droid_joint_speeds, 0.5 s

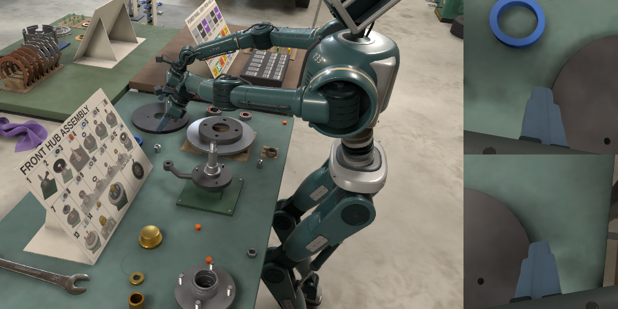R joints 80 26 -105 41 -76 39 -9, 712 -256 34, 48 19 -85, 35 -94 -1, 0. L joints 81 -10 -109 44 -118 67 86, 629 -27 37, 49 18 -85, 33 -94 -1, 0. Torso joints 408. Base. Camera 126 1195 845, 15 -81 -57, -97 -23 6

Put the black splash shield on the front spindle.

[-0.06, -0.04, 0.00, -0.04, -0.01, -0.05, 0.01, 1.00, -0.09, -0.10, -0.01, -0.21, -0.01, -0.07, -0.06, 1.00, 0.000, 0.000, 0.000, 0.000]
